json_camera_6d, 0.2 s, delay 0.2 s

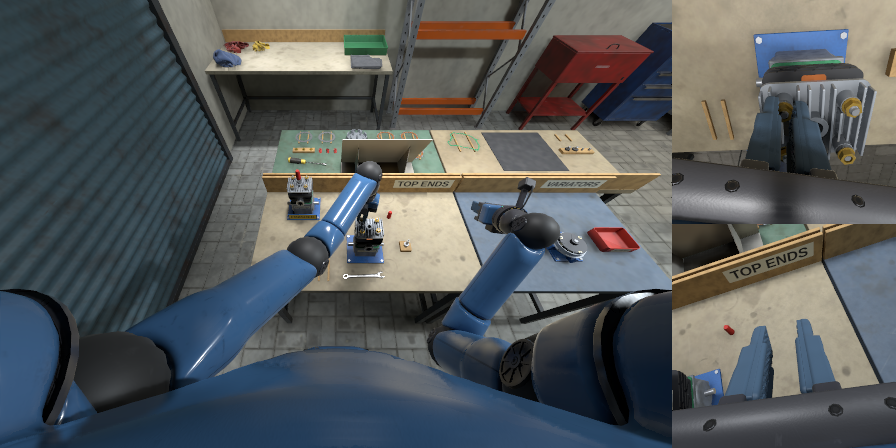R 437 -52 674, 12 -30 95, 99 13 -9, 24. L 99 -26 856, 0 56 83, 97 20 -13, 12. Base. Head 0 56. Camera 907, 0 -56 -83
{"right": {"position": [0.437, -0.052, 0.674], "rotation": [0.099, -0.946, -0.308, 0.988, 0.131, -0.085], "gripper": 0.024}, "left": {"position": [0.099, -0.026, 0.856], "rotation": [0.237, -0.808, 0.540, 0.971, 0.199, -0.130], "gripper": 0.012}, "base": [0.000, 0.000, 0.000], "head": [0.000, 0.977]}

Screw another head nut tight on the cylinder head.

{"right": {"position": [0.436, -0.052, 0.673], "rotation": [0.099, -0.946, -0.308, 0.988, 0.131, -0.085], "gripper": 0.024}, "left": {"position": [0.099, -0.026, 0.855], "rotation": [0.281, -0.798, 0.533, 0.960, 0.235, -0.155], "gripper": 0.027}, "base": [0.000, 0.000, 0.000], "head": [-0.001, 0.976]}
